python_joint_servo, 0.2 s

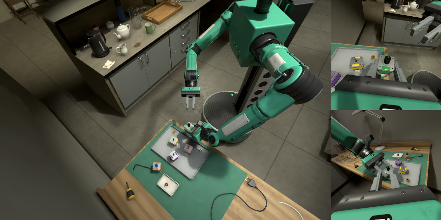R joints 55 -10 -73 81 -130 30 2, 503 396 974, 16 95 -27, 98 -17 -3, 23. L joints -35 121 -20 100 -137 -44 37, 520 487 901, 53 -66 -53, -78 -62 -1, 42. Torso joints 610. Camera 608 938 1735, 4 -58 -81, -99 6 -10
right.servo_j([0.960, -0.183, -1.266, 1.414, -2.266, 0.525, 0.043])
right.gripper.move(0.023)
left.servo_j([-0.609, 2.105, -0.352, 1.753, -2.399, -0.761, 0.650])
left.gripper.move(0.042)
torso.move(0.610)

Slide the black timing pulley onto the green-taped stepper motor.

right.servo_j([0.953, -0.099, -1.256, 1.537, -2.282, 0.562, 0.082])
left.servo_j([-0.570, 2.071, -0.390, 1.700, -2.336, -0.731, 0.681])
left.gripper.move(0.032)
